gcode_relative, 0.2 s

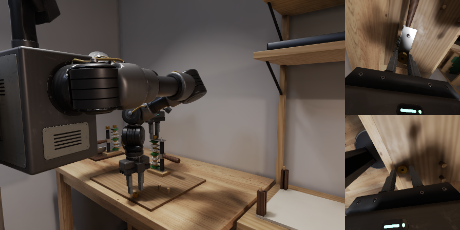R 352 -105 45, 0 0 -100, 96 -27 0, 36. L 606 -9 196, 0 0 -100, -99 17 0, 25. Base. Camera -258 -667 418, 84 53 -11, 53 -85 -2

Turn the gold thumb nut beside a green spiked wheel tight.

T2 G91 G1 X0.2 Y-0.5 Z-0.1 A0.0 B-0.1 C-23.8 S22.1
